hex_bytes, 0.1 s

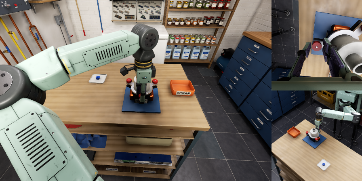R 27 368 403, 0 100 0, -8 0 100, 36. Base. Camera 475, 0 65 76, 100 0 0

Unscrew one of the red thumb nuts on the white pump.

800800800802801ACAA8A800800800
